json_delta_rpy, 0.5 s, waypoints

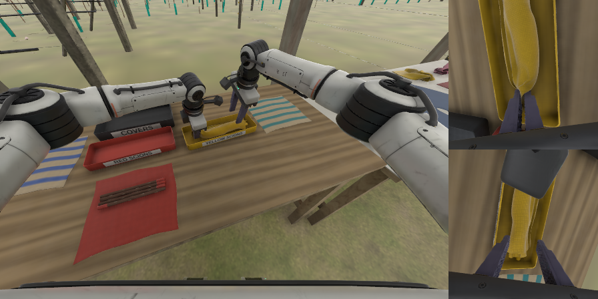R 680 -48 87, 28 13 -95, 86 40 31, 55. L 627 123 22, 28 12 -95, -86 -40 -31, 7. Base. Head 0 49. Camera 148 0 469, 66 0 -75, 0 -100 0

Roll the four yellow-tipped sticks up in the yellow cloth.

{"right": {"position": {"x": 0.0, "y": 20.0, "z": -25.0}, "grip": 0.45}, "left": {"position": {"x": -2.0, "y": 0.0, "z": 6.0}, "rotation": {"roll": 0.0, "pitch": 0.7, "yaw": -0.9}, "grip": 0.03}, "base": {"forward": 0.1, "left": 0.1, "turn_left": 0.0}, "head": {"pan": 0.1, "tilt": 0.0}}
